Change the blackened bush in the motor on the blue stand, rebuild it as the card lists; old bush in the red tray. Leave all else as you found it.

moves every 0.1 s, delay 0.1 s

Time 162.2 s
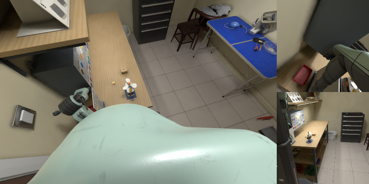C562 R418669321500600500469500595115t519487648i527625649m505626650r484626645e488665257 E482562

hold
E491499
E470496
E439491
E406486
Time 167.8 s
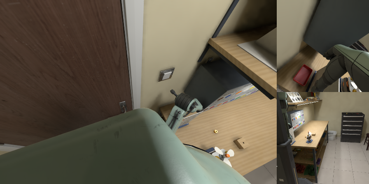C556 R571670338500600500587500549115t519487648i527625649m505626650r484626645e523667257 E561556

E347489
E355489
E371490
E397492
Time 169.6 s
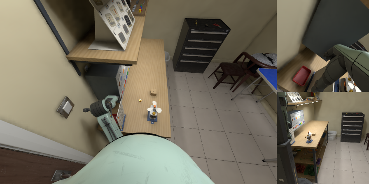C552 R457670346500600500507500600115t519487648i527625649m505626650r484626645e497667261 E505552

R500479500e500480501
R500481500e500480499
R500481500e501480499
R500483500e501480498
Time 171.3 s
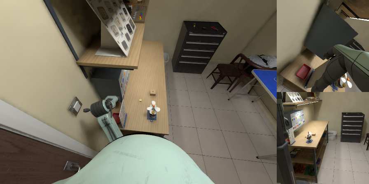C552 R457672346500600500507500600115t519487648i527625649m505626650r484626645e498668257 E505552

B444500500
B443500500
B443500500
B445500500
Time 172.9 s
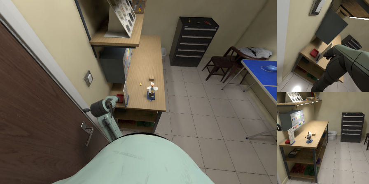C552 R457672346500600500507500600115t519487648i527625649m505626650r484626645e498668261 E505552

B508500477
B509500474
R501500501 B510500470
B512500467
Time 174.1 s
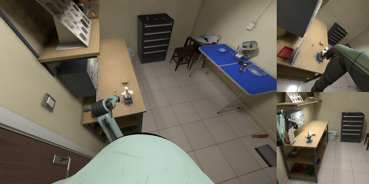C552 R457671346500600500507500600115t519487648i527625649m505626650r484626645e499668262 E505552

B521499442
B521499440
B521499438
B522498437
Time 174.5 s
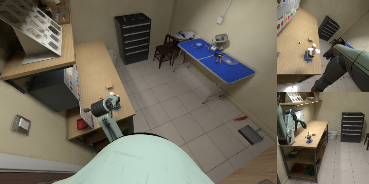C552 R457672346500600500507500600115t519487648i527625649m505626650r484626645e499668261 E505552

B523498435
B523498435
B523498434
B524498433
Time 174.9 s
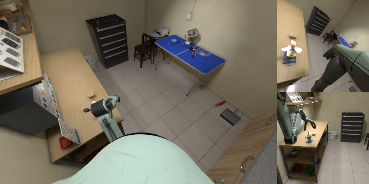C552 R457672346500600500507500600115t519487648i527625649m505626650r484626645e499668261 E505552

B524498432
B524498432
B524498431
B525498430
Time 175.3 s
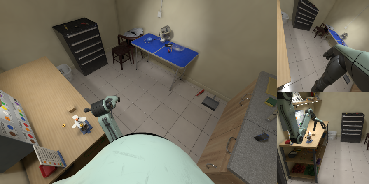C552 R457672346500600500507500600115t519487648i527625649m505626650r484626645e499668262 E505552

B525498430
B524498431
R501500500 B524498431
B524498431
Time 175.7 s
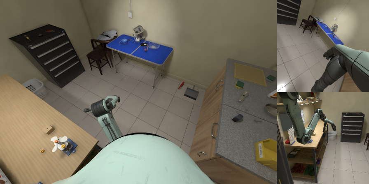C552 R457672346500600500507500600115t519487648i527625649m505626650r484626645e499668262 E505552

B523498433
B523498434
B523498435
B523498436
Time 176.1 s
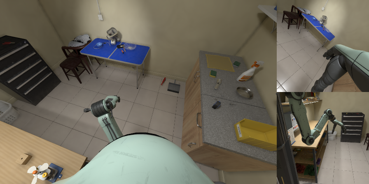C552 R458672346500600500507500600115t519487648i527625649m505626650r484626645e499668262 E505552

B522498437
B521498439
B520498441
B520498444
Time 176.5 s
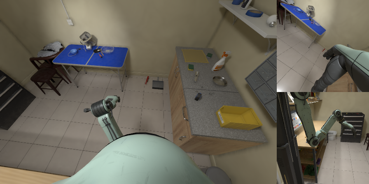C552 R458672346500600500507500600115t519487648i527625649m505626650r484626645e499668261 E505552

B519498446
B518498448
B517498450
B516498453
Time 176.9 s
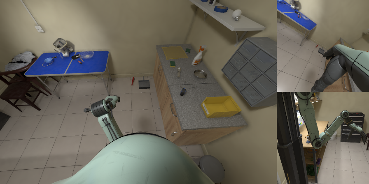C552 R458672346500600500507500600115t519487648i527625649m505626650r484626645e499668261 E505552

B515498456
B515498459
R499500500 B514498463
R499500500 B512498467
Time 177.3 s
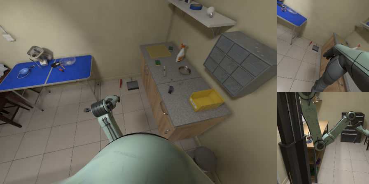C552 R457672346500600500507500600115t519487648i527625649m505626650r484626645e498668261 E505552

B511498469
B510499472
B508499476
B507499478
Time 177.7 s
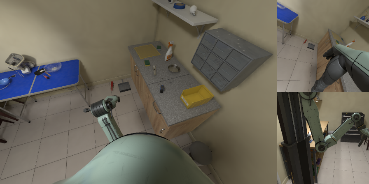C552 R457672346500600500507500600115t519487648i527625649m505626650r484626645e498668261 E505552

B506499480
B505499484
R499500499 B504499487
B503499491
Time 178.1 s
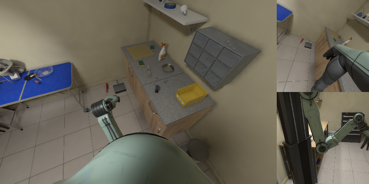C552 R457672346500600500507500600115t519487648i527625649m505626650r484626645e498668260 E505552

B501499495
hold
hold
B500500501
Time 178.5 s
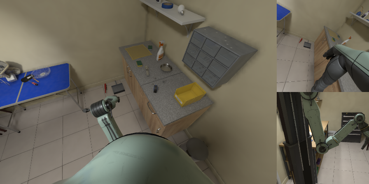C552 R457672346500600500507500600115t519487648i527625649m505626650r484626645e498668260 E505552

B501500503
B502500506
B503500509
B503500512
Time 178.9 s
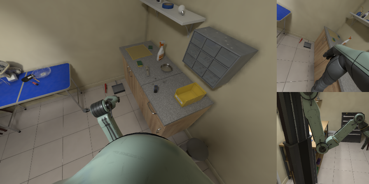C552 R457672346500600500507500600115t519487648i527625649m505626650r484626645e498668260 E505552

B504500515
B505500518
B505500522
B506500525
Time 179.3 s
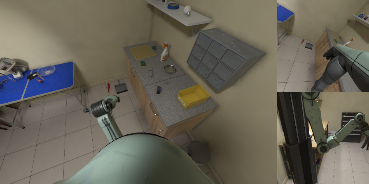C552 R457672346500600500507500600115t519487648i527625649m505626650r484626645e497668260 E505552

B507500526
B508500529
R499500500 B509500532
B509500536
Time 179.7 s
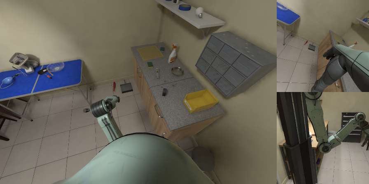C552 R457672346500600500507500600115t519487648i527625649m505626650r484626645e497668261 E505552

B510500539
B511501541
B512501544
B512501547
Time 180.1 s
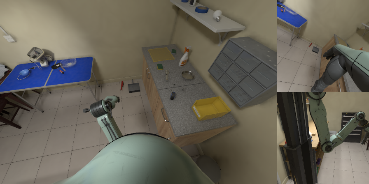C552 R457672346500600500507500600115t519487648i527625649m505626650r484626645e497668261 E505552

B513501549
B513501551
B514501553
B515501555
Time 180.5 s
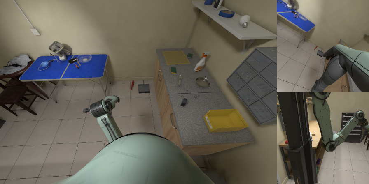C552 R457672346500600500507500600115t519487648i527625649m505626650r484626645e497668261 E505552

B515501558
B515501560
B516501561
B517501563
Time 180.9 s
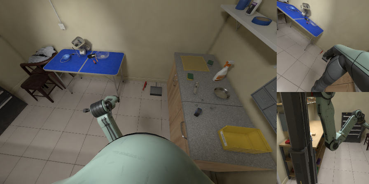C552 R457672346500600500507500600115t519487648i527625649m505626650r484626645e497668261 E505552

B517502565
B517502567
B518502566
R499500499 B518502567
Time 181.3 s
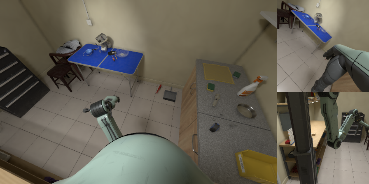C552 R457672346500600500507500600115t519487648i527625649m505626650r484626645e497668261 E505552

B518502568
B519502568
B519502569
B519502570
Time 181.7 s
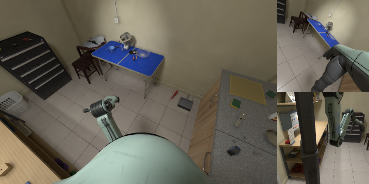C552 R457672346500600500507500600115t519487648i527625649m505626650r484626645e497668261 E505552

B519502570
B519502570
B519502570
B520502570
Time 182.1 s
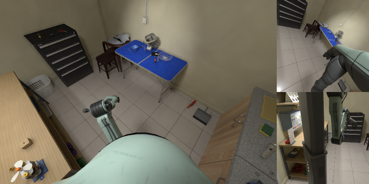C552 R457672346500600500507500600115t519487648i527625649m505626650r484626645e497668261 E505552

B520502570
B520502570
B519502571
B519502570
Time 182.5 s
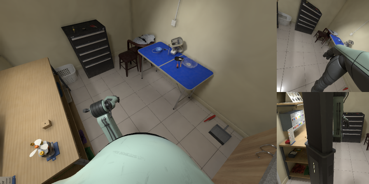C552 R456672346500600500507500600115t519487648i527625649m505626650r484626645e497668261 E505552

B519502570
B519502569
B519502569
B519502568
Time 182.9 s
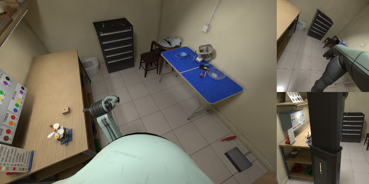C552 R457672346500600500507500600115t519487648i527625649m505626650r484626645e497668261 E505552

B519502568
B518502567
B518502566
B517502564
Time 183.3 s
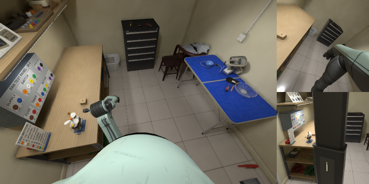C552 R457672346500600500507500600115t519487648i527625649m505626650r484626645e497668261 E505552

B517502563
B517502563
B517502562
B516502559
